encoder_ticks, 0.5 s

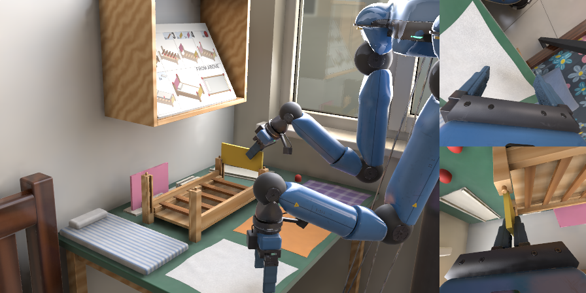R joints 14 -10 140 -17 -93 21, 420 -371 899, 48 -43 -77, 67 74 0, 11. L joints 0 10 104 0 -115 0, 486 219 786, 0 0 -100, 0 100 0, 94. Torso joints 596. Base. Camera 706 1154 1399, -11 -95 -29, -99 10 2
2212,1935,3638,1854,988,2286,11,2053,2167,3234,2048,743,2043,94,596,0,0,2048

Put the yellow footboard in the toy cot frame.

2212,1919,3621,1854,1020,2296,0,2053,2167,3234,2048,743,2043,94,596,0,0,2048
